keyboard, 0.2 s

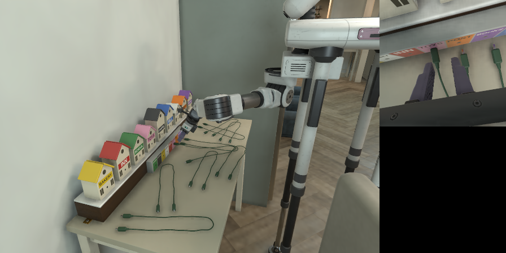R -63 578 1182, -47 86 17, 32 0 95, 28. Base. Camera 642, -1 40 92, 100 3 0

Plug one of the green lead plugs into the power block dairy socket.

> d25 r7 w30
